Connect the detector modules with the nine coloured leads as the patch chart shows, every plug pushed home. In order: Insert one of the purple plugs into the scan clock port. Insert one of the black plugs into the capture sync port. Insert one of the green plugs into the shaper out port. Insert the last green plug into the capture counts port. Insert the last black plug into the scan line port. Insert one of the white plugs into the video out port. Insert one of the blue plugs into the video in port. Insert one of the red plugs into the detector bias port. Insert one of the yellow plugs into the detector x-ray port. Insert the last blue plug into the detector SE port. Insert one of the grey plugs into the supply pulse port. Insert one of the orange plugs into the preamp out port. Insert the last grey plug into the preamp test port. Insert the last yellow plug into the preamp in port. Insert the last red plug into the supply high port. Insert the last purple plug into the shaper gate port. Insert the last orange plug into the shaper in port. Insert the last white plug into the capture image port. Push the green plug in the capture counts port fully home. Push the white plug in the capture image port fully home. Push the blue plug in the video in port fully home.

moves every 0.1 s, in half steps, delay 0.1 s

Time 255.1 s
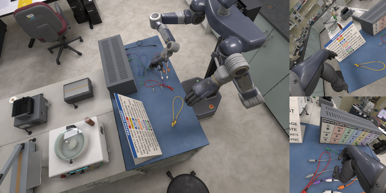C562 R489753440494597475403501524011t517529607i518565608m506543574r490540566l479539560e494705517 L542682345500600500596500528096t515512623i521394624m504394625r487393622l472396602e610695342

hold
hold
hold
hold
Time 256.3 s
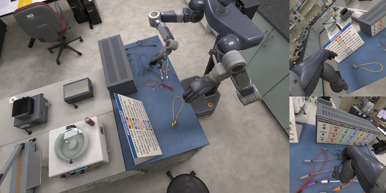C562 R487753442494597475403500524011t517529607i518565608m506543574r490540566l479539560e492705523 L541683347500600501596500528096t515512623i521394624m504394625r487393622l472396602e608695348

R436534484
R414548473e501516490
R404554470e502516480
R404550472e503520476
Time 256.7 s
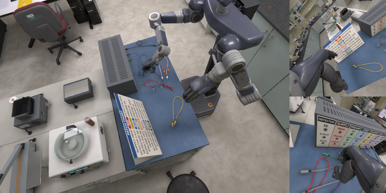C562 R472762438495597475403501524011t517529607i518565608m506543574r490540566l479539560e493708522 L540683348500600500596500528096t515512623i521394624m504394625r487393622l472396602e608695348

R427538479
R455524489
R480510496
hold
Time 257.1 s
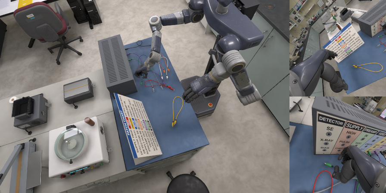C562 R458770433495597475403501524011t517529607i518565608m506543574r490540566l479539560e493712518 L540683347500600500596500528096t515512623i521394624m504394625r487393622l472396602e608695348

hold
R501500502499502502500
hold
hold
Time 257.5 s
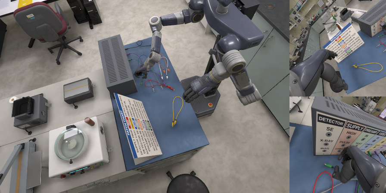C562 R457770433494597475403500525011t517529607i518565608m506543574r490540566l479539560e493712518 L541683348500600500596500528096t515512623i521394624m504394625r487393622l472396602e608695348

R501498502
hold
R501496502
hold
hold
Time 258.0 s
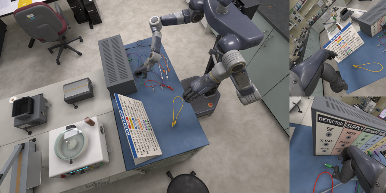C562 R457770433494597475403500525011t517529607i518565608m506543574r490540566l479539560e493712518 L541683348500600500596500528096t515512623i521394624m504394625r487393622l472396602e608695348

R501498502
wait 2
R501514496500496500500
R500530492500492500500
R499544487500490500500
R498548485500490500500e505520489
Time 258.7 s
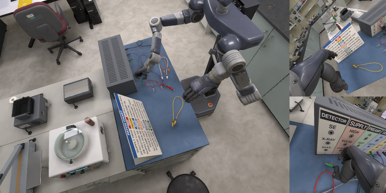C562 R457773432495597475402500522011t517529607i518565608m506543574r490540566l479539560e494714517 L541683348500600500596500528096t515512623i521394624m504394625r487393622l472396602e608695348

R499542489498494499500e504516487
R500532494498498501500
R501522498
R502512501
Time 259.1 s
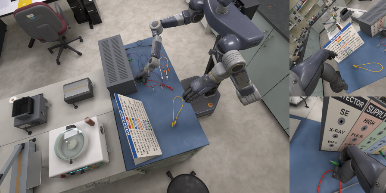C562 R457782429496597474401500517011t517529607i518565608m506543574r490540566l479539560e495718515 L541683347500600500596500528096t515512623i521394624m504394625r487393622l472396602e608695348

hold
R501502502
Rt500504500i500496500
Rt500505500i500495500
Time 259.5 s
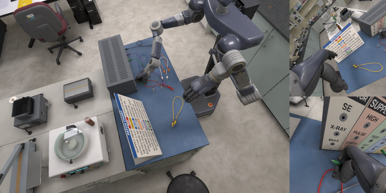C562 R457784429496596474401500517011t517529606i518565608m506543574r490540566l479539560e495719515 L541683348500600500596500528096t515512623i521394624m504394625r487393622l472396602e608695348

hold
Ri501495500
Ri501495500
Rt500502500i501495500
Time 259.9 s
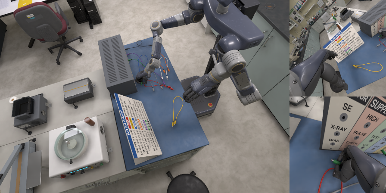C562 R457784429496596474401500517004t518532606i518560608m506543574r490540566l479539560e495719515 L541683347500600500596500528096t515512623i521394624m504394625r487393622l472396602e608695348

Rt500503500
Rt501506497i501494496m500500499r500500499l500500499
Rt501513493i502487492m500500497r500500497l501500497
Rt502518489i504482488
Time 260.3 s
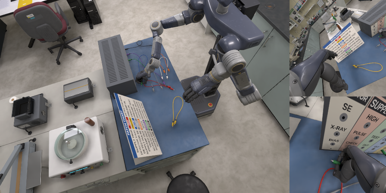C562 R457784429496596474401500517001t518534606i519557608m506544574r490540566l479539560e495719515 L541683348500600500596500528096t515512623i521394624m504394625r487393622l472396602e608695348

Rm500500497r500500497
Ri502484490m500500497r500500497l501500497
Rt502517491m500500497
Ri504483490m500500497r500500497
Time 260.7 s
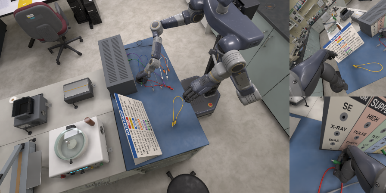C562 R457784429496596474401500517000t518535605i519555607m506544570r490540562l479539556e495719515 L541683347500600500596500528096t515512623i521394624m504394625r487393622l472396602e608695348

Rt502518490m500500497r500500497l500500498
hold
Ri504483489m500500497r500501497l500501498
R501498502
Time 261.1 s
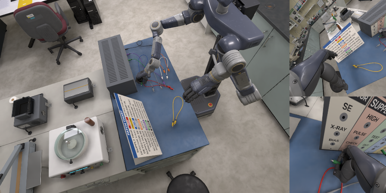C562 R457784429495596474401500517000t518535606i519555608m506544566r491540559l479539553e495719515 L541683347500600500596500528096t515512623i521394624m504394625r487393622l472396602e608695348

R501488502
R503472505500500500500m500501498r499501499l500501499
R507452510500502500500
R514438523500504500500e492466521
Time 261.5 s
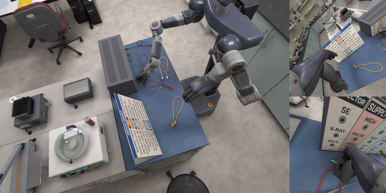C562 R457781429496597474401500517000t518535606i519555608m506544564r490541557l479540552e495718515 L540683347500600500596500528096t515512623i521394624m504394625r487393622l472396602e608695348

R527432545501508498500r500502499l500501499e491462537
R534438568499514496500e495470555
R540454586497522495500e499482560
R538472600497530495500e504492566
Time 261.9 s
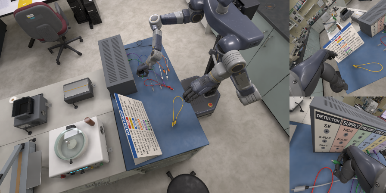C562 R462768438495596474403501523000t518535606i519555608m506545563r490543556l478542551e493711524 L541683347500600500596500528096t515512623i521394624m504394625r487393622l472396602e608695348

R520488610498536493500e509502569
R500496616498540491500e514506573
R482498620496544491500e520508576
R471498621496546493500e524506576
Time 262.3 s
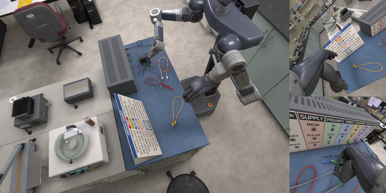C562 R466764461492596474412506547000t518535606i519555608m506545563r490543556l478542551e495710540 L541683348500600500596500528096t515512623i521394624m504394625r487393622l472396602e608695348

R469498620496546493500e528506570
R468496620494546492500e532506570
R468496618493546494500e532504561
R464496617493546494500e533506553
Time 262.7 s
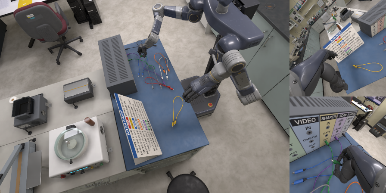C562 R459763487489596473434513574000t518535606i519555608m506545563r490543556l478542551e501712556 L541683348500600500596500528096t515512623i521394624m504394625r487393622l472396602e608695348

R457496613495544494500e529504544
R451496605495540496500e524500534
R449496589496530499500e516496523
R454496572498520499500e513496518
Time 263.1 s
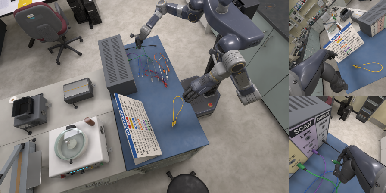C562 R449762511484595473463519591000t518535606i519555608m506545563r490543556l478542551e508712567 L541683348500600500596500528096t515512623i521394624m504394625r487393622l472396602e608695348

R469496551498512499500e507496510
R483498530
R494498513
R499498504
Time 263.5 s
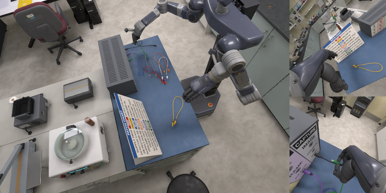C562 R441762523482594473472521594000t518535606i519555608m506545563r490543556l478542551e510712570 L540683348500600500596500528096t515512623i521394624m504394625r487393622l472396602e608695348

hold
hold
hold
hold
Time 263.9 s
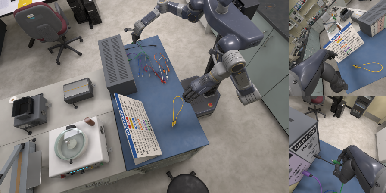C562 R441762524481594473472521594000t518535606i519555608m506545563r490543556l478542551e510712570 L540683348500600500596500528096t515512623i521394624m504394625r487393622l472396602e608695348

R502500501
R502502499
hold
hold
R488498499500502500500
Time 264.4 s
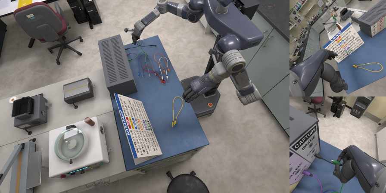C562 R441762523481595473472521594000t518535606i519555608m506545563r490543556l478542551e510712570 L540683348500600500596500528096t515512623i521394624m504394625r487393622l472396602e608695348

R473498494501502498500
R459498490501502496500
R452500486
R460500488501502498500
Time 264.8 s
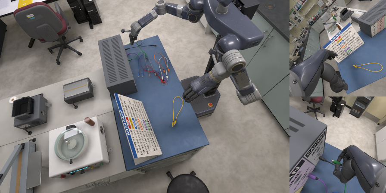C562 R434762521483595474474521594000t518535606i519555608m506545563r490543556l478542551e507711565 L540683348500600500596500528096t515512623i521394624m504394625r487393622l472396602e608695348

R474498495e482488474
R490498499e491492487
hold
R501498502
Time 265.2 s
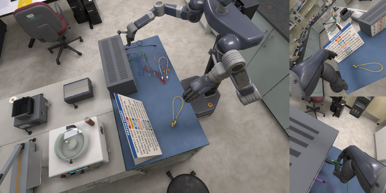C562 R429763520484595474475521595000t518535606i519555608m506545563r490543556l478542551e503710560 L541683348500600500596500528096t515512623i521394624m504394625r487393622l472396602e608695348

hold
hold
hold
hold
R499498502
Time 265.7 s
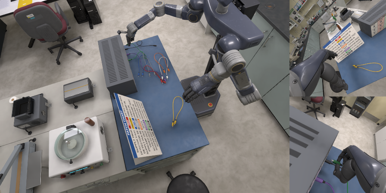C562 R429762520483595474475521594000t518535606i519555608m506545563r490543556l478542551e503710560 L540683348500600500596500528096t515512623i521394624m504394625r487393622l472396602e608695348

hold
hold
hold
R494500498501500498500
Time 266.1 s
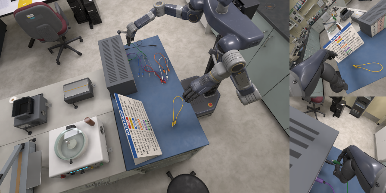C562 R429762520483595474475521594000t518535606i519555608m506545563r490543556l478542551e503710560 L540683348500600500596500528096t515512623i521394624m504394625r487393622l472396602e608695348

R487500494
R487500494
R488500497
R490500499
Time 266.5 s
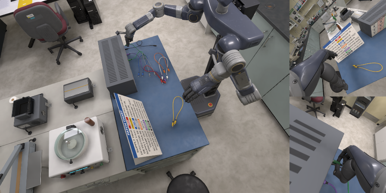C562 R426763519484595475475521595000t518535606i519555608m506545563r490543556l478542551e501710557 L540683348500600500596500528096t515512623i521394624m504394625r487393622l472396602e608695348

R492498500
R492498498
R491498493
R491498493
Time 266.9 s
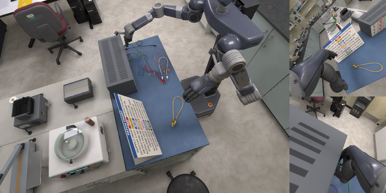C562 R424763518484595475475521595000t517535606i519555608m506545563r490543556l478542551e500710555 L541683348500600500596500528096t515512623i521394624m504394625r487393622l472396602e608695348

R490498493
R488498490
R489498488
R487498488
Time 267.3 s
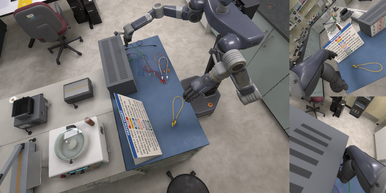C562 R423763518484596475476521595000t516536606i519556608m506545563r490543556l478542551e499710553 L541682348500600500596500527096t515512623i521394624m504394625r487393622l472396602e608695348

R484500489
hold
hold
hold
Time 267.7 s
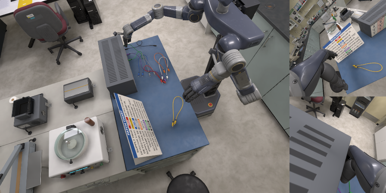C562 R422763518484596475476521595000t516536605i519556608m506545563r490543556l478542551e499710552 L541683348500600500596500528096t515512623i521394624m504394625r487393622l472396602e608695348

hold
R503498497
R512498503
R512498503
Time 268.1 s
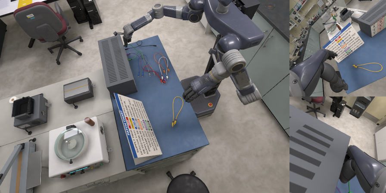C562 R422763518484595475475521595000t517536606i519556608m506545563r490543556l478542551e499710552 L540683348500600500596500528096t515512623i521394624m504394625r487393622l472396602e608695348

hold
hold
Rt502514493i503486492
Rt500505498i501495498
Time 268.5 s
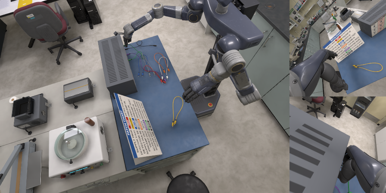C562 R423763518484595475475521595000t518535606i519556608m506545563r490543556l478542551e500710554 L540683348500600500596500528096t515512623i521394624m504394625r487393622l472396602e608695348

Rt500499500i500501500
Rt500498500i500502500
Rt500497500i500503499
R505500504t499496500i499503499
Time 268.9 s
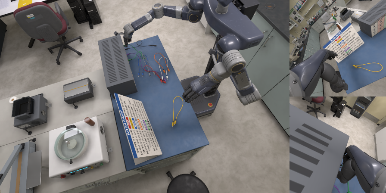C562 R423762518484595475475521595003t518533606i518558609m506545563r490543556l478542551e500710554 L541683348500600500596500528096t515512623i521394624m504394625r487393622l472396602e608695348

Rt499493501i499509499m500499505r500498504l500498504
Rt499497500i499507500m500498507r500499504l500499503
Rm500498508r500498507l501498506
Rm500500506r500500504l500499503
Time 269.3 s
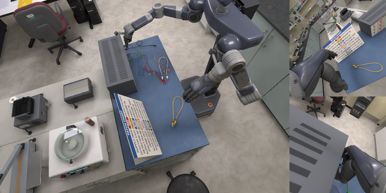C562 R423763518484595475475521595012t517528607i517566608m506543568r490542559l478540554e500710554 L541683348500600500596500528096t515512623i521394624m504394625r487393622l472396602e608695348

R504498501m500501504r500500503l500500502
R508490502i500499500m500501503r500500502l500500502e499490502
R515480506r500500502
R526468510500494500500
